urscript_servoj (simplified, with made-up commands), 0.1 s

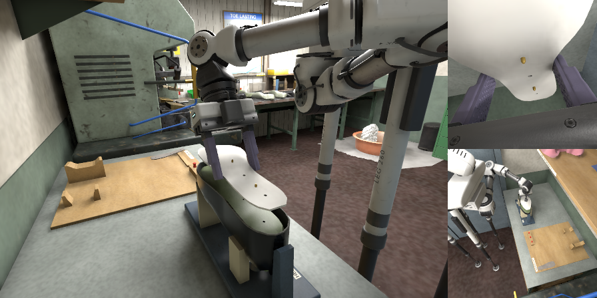R joints -101 112 80 131 -96 -105 -142, 496 276 192, -18 43 -89, -92 -39 0, 64. Torso joints 663. Base. Camera 527 656 366, -3 -94 -34, -100 4 -3
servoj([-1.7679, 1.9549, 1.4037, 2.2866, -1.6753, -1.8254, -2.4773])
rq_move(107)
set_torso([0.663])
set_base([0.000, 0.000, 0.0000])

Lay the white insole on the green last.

servoj([-1.7596, 1.9463, 1.4251, 2.2892, -1.6607, -1.8199, -2.4837])
rq_move(130)
set_base([0.000, 0.000, -0.0002])
